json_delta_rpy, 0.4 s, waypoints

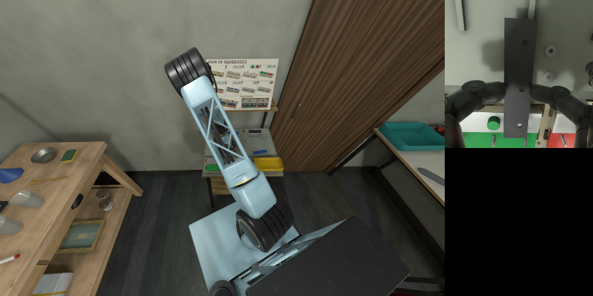R 637 -131 53, 2 -5 -100, -39 -92 4, 28, tips 0 -28 158, 30 95 176, 0 23 161, -30 94 177. Camera 9 171 935, 57 -27 -78, -43 -90 0

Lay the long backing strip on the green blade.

{"arm": {"position": {"x": -32.2, "y": 32.5, "z": 1.4}, "rotation": {"roll": 2.8, "pitch": -1.2, "yaw": 38.5}, "grip": 0.09, "thumb": {"thumb_x": 0.0, "thumb_y": 6.8, "thumb_z": -3.2}, "index": {"index_x": 0.0, "index_y": -0.4, "index_z": 0.2}, "middle": {"middle_x": 0.0, "middle_y": -10.8, "middle_z": -4.7}, "ring": {"ring_x": 0.0, "ring_y": -0.1, "ring_z": 0.1}}}
